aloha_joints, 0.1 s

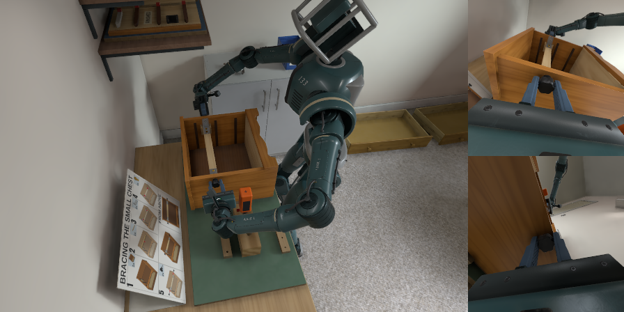R joints 72 26 -110 47 11 84 153, 513 -68 981, -25 97 1, 8 1 100, 29. L joints 60 80 -94 86 -2 64 -117, 415 317 980, 25 -94 -22, -96 -27 6, 29. Torso joints 454. Base. Camera 297 946 1850, 5 -67 -75, -100 -8 0
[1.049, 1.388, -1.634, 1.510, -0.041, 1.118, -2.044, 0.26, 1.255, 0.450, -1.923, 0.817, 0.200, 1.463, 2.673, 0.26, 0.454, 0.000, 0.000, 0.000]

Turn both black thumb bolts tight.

[1.054, 1.400, -1.633, 1.531, -0.069, 1.093, -2.038, 0.22, 1.259, 0.449, -1.934, 0.818, 0.205, 1.460, 2.729, 0.22, 0.453, 0.000, 0.000, 0.000]
